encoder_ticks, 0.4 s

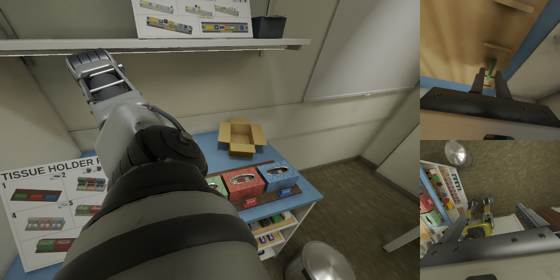R joints 159 43 -122 98 -41 105 -133, 338 -220 518, 0 0 -100, 0 -100 0, 110. L joints 51 117 -134 86 -74 34 -43, -138 626 47, -41 1 -91, -2 -100 -1, 23. Torso joints 455. Base. Head 72 35. Camera 68 84 564, 26 77 -58, 95 -31 0
3857,2538,663,3161,1576,3241,537,110,2632,3384,522,3027,1209,2437,1556,23,455,0,0,2048,2864,2451

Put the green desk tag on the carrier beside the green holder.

3857,2537,663,3161,1576,3241,537,110,2651,3366,495,3010,1221,2427,1551,23,455,0,0,2048,2864,2451
